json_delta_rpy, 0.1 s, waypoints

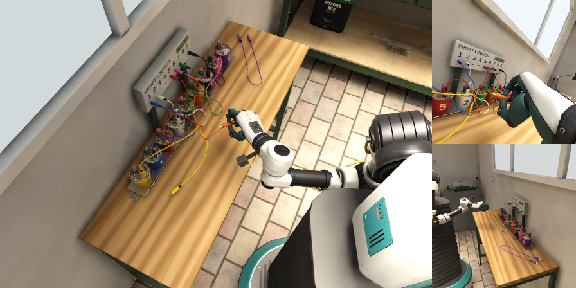R 365 -391 174, 55 -43 -72, 22 -76 62, 0, tips 19 37 106, 19 57 108, 6 45 63, -10 43 55, -22 42 50. Base. Camera 359 205 1064, 4 -50 -86, -100 -7 -1

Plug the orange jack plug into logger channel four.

{"arm": {"position": {"x": 7.6, "y": -32.1, "z": 5.4}, "rotation": {"roll": -3.4, "pitch": -5.7, "yaw": -12.3}, "thumb": {"thumb_x": 1.0, "thumb_y": 15.0, "thumb_z": -9.0}, "index": {"index_x": 2.5, "index_y": -14.0, "index_z": -9.0}, "middle": {"middle_x": 0.0, "middle_y": 0.0, "middle_z": -1.0}, "ring": {"ring_x": -0.1, "ring_y": 0.4, "ring_z": 0.1}, "little": {"little_x": 0.5, "little_y": -0.4, "little_z": -0.1}}, "base": {"forward": -0.1, "left": 0.0, "turn_left": 0.0}}
